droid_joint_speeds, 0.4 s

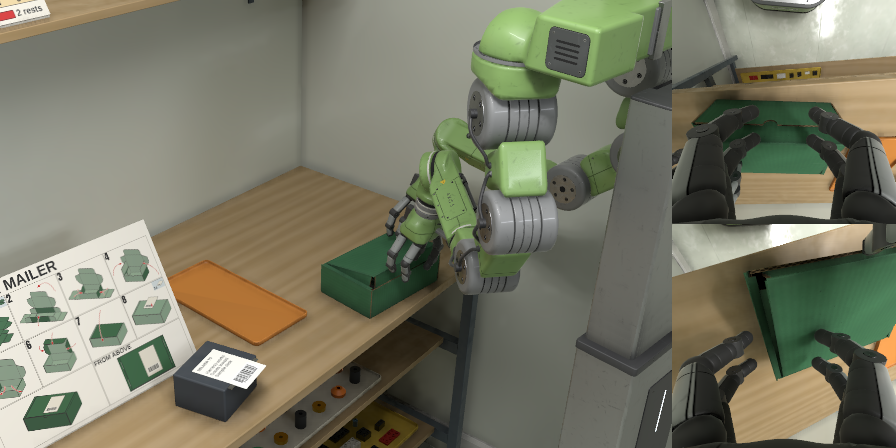R joints -3 -13 51 59 49 -104 -47, 523 -103 93, 17 29 -94, 9 95 31, 69, tips 18 -42 147, 18 42 147, -18 42 147, -18 -42 147. L joints -34 -27 51 80 30 -114 -17, 411 15 106, 23 1 -97, -4 100 0, 55, tips 18 35 147, 18 -36 147, -18 -37 147, -18 36 147. Torso joints 796. Base. Camera -657 1293 1091, 63 -62 -47, -69 -72 3

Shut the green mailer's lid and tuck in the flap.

[-0.06, 0.09, -0.08, -0.08, -0.11, 0.01, -0.09, 0.61, 0.000, 0.000, 0.000, 0.000, 0.000, 0.000, 0.000, 0.000, 0.000, 0.000, 0.000, 0.000, 0.24, -0.29, 0.18, 0.28, 0.16, -0.21, -0.14, 0.76, 0.000, -0.020, 0.000, 0.000, 0.015, 0.000, 0.000, 0.016, 0.000, 0.000, -0.015, 0.000, 0.000, 0.000, 0.000, 0.000]
